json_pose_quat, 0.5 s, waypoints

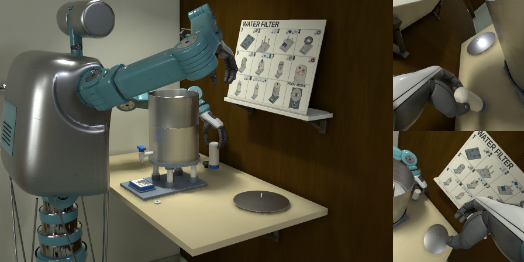R 490 -240 434, -1 0 -100, 99 17 -1, 47, tips 15 16 125, 24 77 125, 6 78 125. L 667 49 125, 0 1 -100, -50 87 1, 36, tips 15 -21 124, 24 -72 126, 7 -72 126. Base. Camera -395 -1467 618, 53 82 -23, 84 -54 1
{"right": {"position": [0.490, -0.240, 0.434], "rotation": [0.001, -0.644, -0.765, 0.003], "gripper": 0.047, "thumb": [0.015, 0.016, 0.125], "index": [0.024, 0.077, 0.125], "middle": [0.006, 0.078, 0.125]}, "left": {"position": [0.667, 0.049, 0.125], "rotation": [0.001, -0.259, 0.966, 0.003], "gripper": 0.036, "thumb": [0.015, -0.021, 0.124], "index": [0.024, -0.072, 0.126], "middle": [0.007, -0.072, 0.126]}, "base": [0.000, 0.000, 0.000]}

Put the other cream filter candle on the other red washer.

{"right": {"position": [0.490, -0.240, 0.497], "rotation": [-0.003, -0.644, -0.765, -0.002]}, "left": {"position": [0.667, 0.050, 0.208], "rotation": [0.003, -0.260, 0.966, 0.000], "gripper": 0.021, "thumb": [0.016, -0.036, 0.121], "index": [0.023, -0.064, 0.124], "middle": [0.006, -0.064, 0.123]}}
